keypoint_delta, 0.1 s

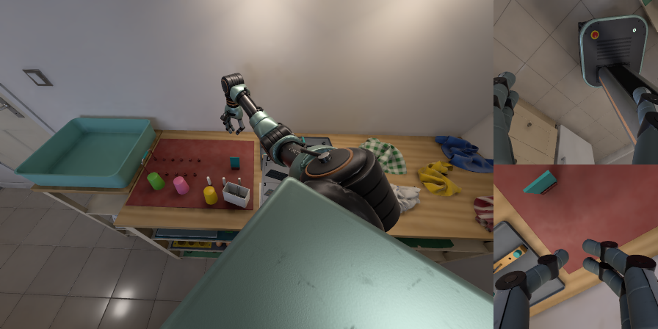R -60 549 659, -3 100 1, -85 -3 52, 15, tips 0 -17 146, 12 16 146, -12 15 147. L -238 734 -217, 6 100 -1, 75 -4 66, 126, tips 0 75 145, 12 -74 147, -12 -74 147. Base. Head -50 51. Camera 1602, 0 78 63, 100 0 0

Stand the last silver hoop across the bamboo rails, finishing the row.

R499500499505501498497501503t500500499i500500500m500500499 L500500500 B500500500 E500500
